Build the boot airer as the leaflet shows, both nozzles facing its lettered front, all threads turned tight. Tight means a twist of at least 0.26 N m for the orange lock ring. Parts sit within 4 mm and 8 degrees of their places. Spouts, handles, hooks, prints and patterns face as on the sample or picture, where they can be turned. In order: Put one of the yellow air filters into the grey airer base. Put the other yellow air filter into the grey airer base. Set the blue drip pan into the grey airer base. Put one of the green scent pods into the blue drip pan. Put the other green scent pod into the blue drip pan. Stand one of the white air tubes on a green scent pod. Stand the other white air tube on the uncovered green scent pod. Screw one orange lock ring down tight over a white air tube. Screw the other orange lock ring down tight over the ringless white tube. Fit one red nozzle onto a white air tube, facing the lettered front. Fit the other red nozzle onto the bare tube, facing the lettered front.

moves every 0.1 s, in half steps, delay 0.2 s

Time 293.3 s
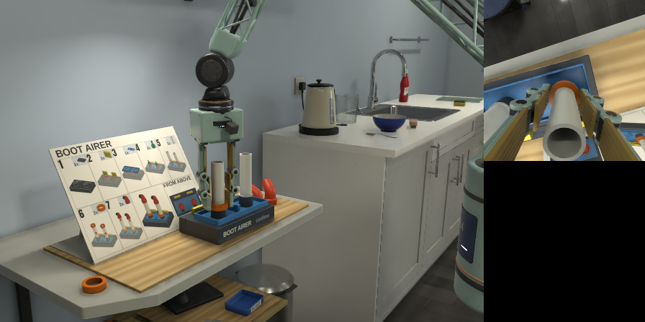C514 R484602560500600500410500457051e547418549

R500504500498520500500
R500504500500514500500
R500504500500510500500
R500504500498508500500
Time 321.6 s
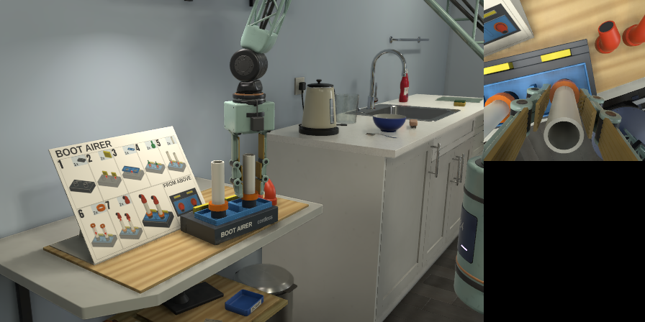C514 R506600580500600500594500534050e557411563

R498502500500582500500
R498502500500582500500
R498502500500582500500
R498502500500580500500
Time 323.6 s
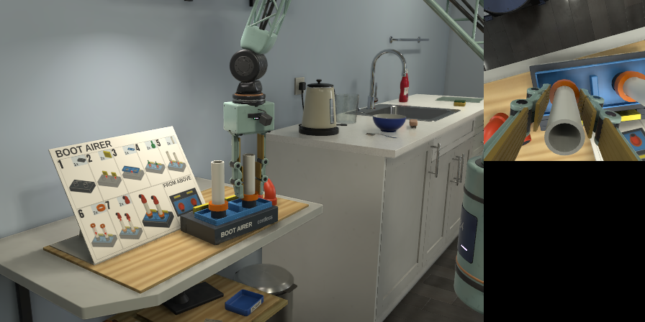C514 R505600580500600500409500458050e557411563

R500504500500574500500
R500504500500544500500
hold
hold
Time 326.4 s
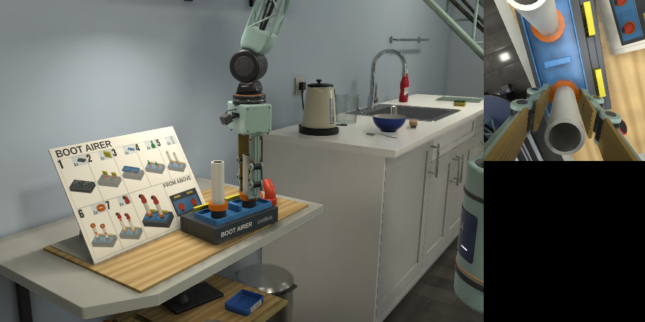C514 R506601580500600500460500592050e557411563

R500504500500528500500
R500504500500518500500
hold
hold
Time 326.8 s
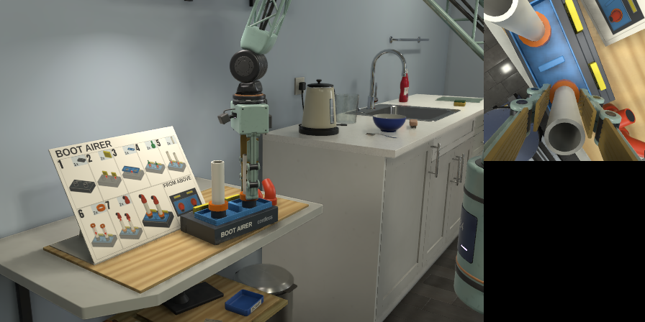C514 R506601580500600500480500598050e557411563

R500504500500500500512
hold
hold
hold
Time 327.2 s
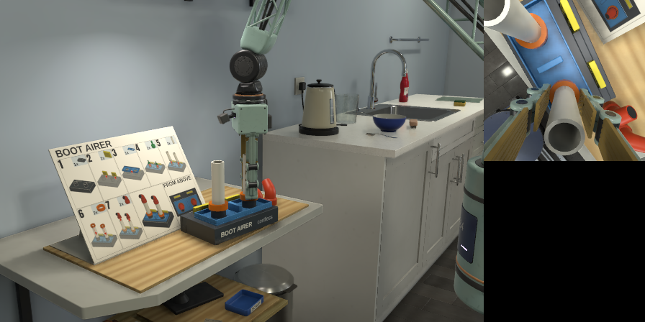C514 R506601580500600500483500599050e557411563

R500500500500494500500
R500500500500464500500
R500500500500434500500
R500498500500420500500
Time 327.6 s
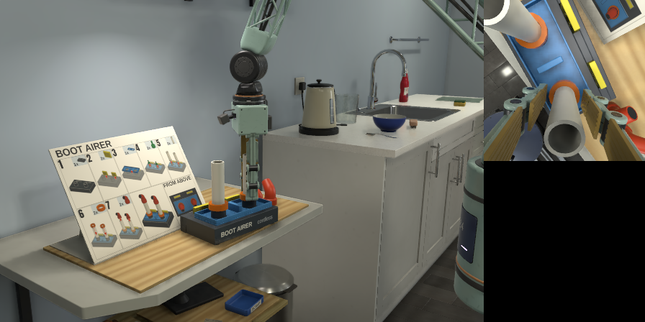C514 R506601580500600500481500598062e557412563

R500500500500418500500
R500500500500418500500
R498500500500418500500
R498498500500420500500
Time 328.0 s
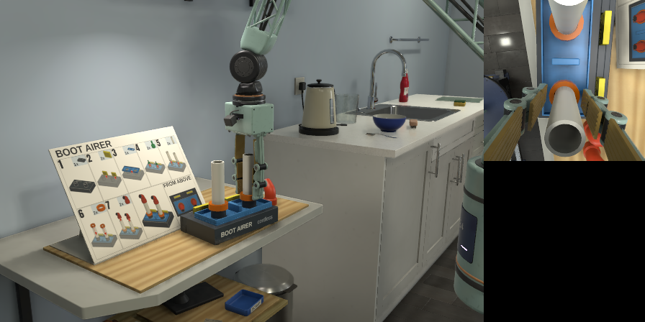C514 R506601580500600500432500573062e557412563

R500498502500420500500
R500498502500418500500
R500500500500418500500
R500500500500420500500
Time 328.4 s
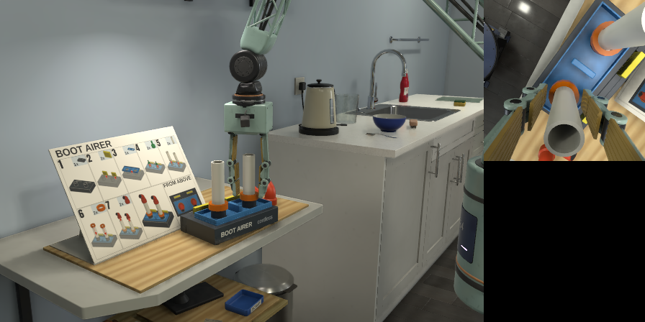C514 R505601580500600500402500520062e557411563

R500500500500438500500
R500500500500470500500
hold
hold
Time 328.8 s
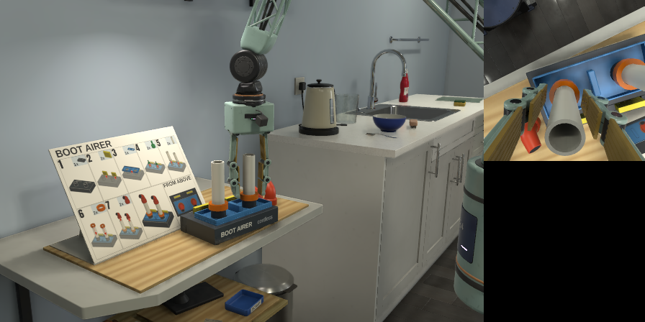C514 R505601581500600500407500464062e557411563

R500500500500502500480
hold
hold
hold
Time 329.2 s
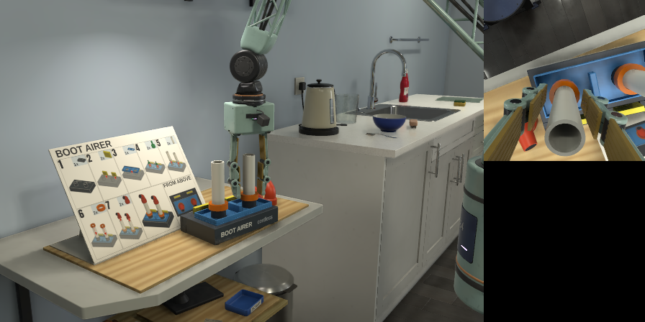C514 R505601580500600500408500461062e557411563

hold
hold
hold
hold
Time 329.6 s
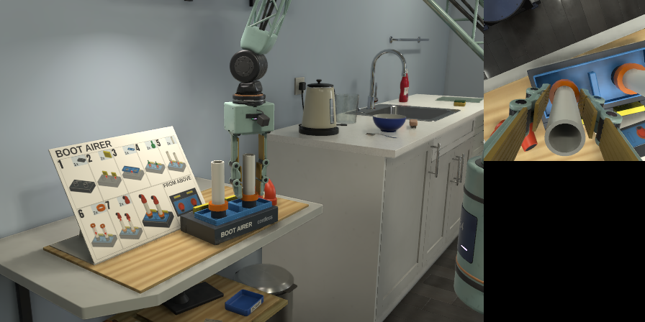C514 R505601580500600500408500461051e557411563

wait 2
R500500500500512500500
R500500500500526500500
R500500500500532500500
R500500500500532500500
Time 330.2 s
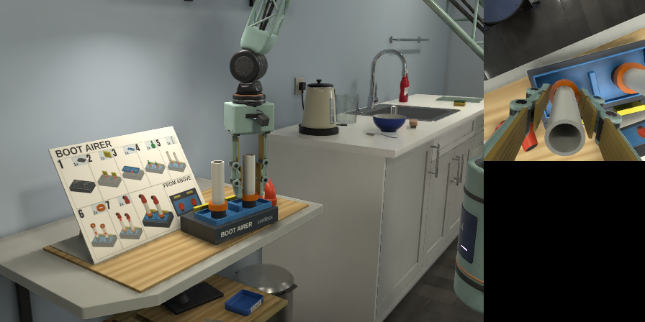C514 R505601581500600500406500465051e557411563

R500500500500530500500
R500500500500530500500
R500500500500532500500
R500500500500532500500
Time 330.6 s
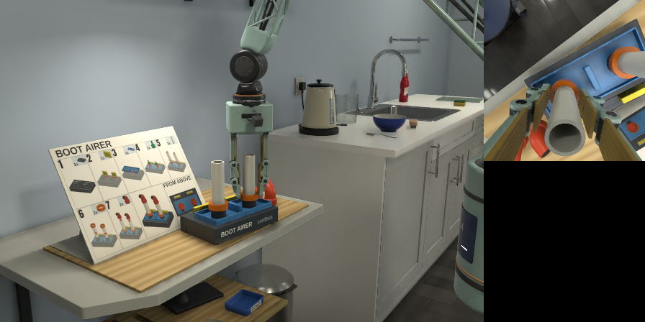C514 R505601581500600500401500488051e557411563

R500500500500532500500
R500500500500532500500
R500500500500532500500
R500500500500530500500
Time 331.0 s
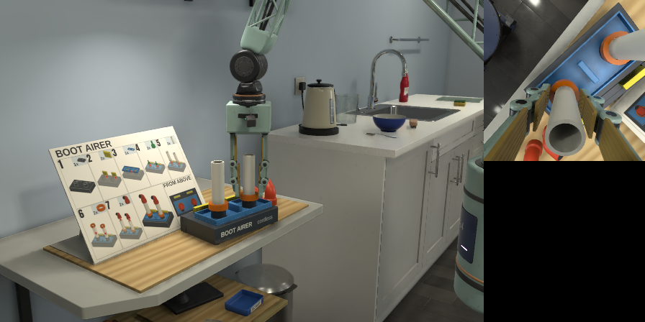C514 R505601581500600500401500512051e557411563

R500500500500532500500
R500500500500532500500
R500500500500534500500
R500500500500490500500
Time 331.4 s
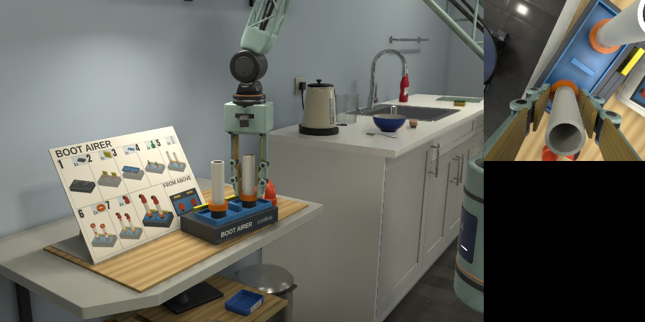C514 R506601580500600500406500534051e557411563

hold
hold
hold
hold
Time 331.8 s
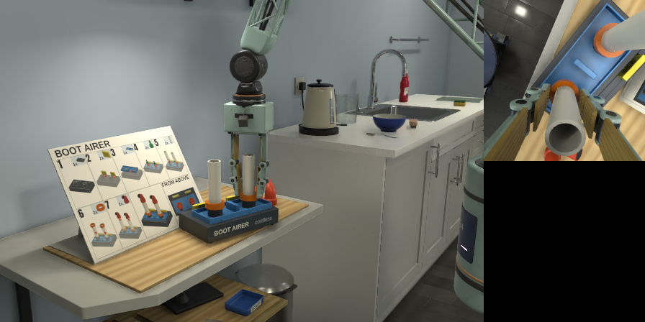C514 R505601580500600500406500535051e557411563

R500502502500514500500
R500504502500528500500
R500504502500522500500
hold
hold
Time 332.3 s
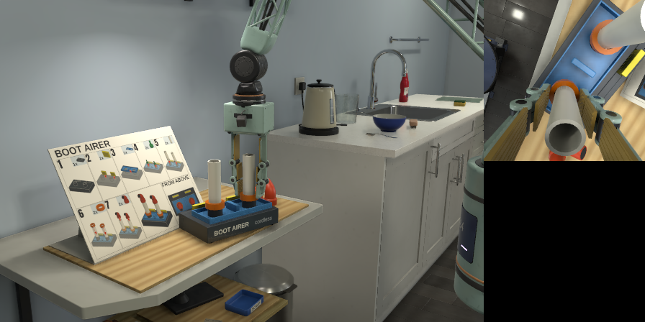C514 R506601580500600500410500544051e557411563

R500500500500500500500
hold
hold
hold
R500500500500500500512
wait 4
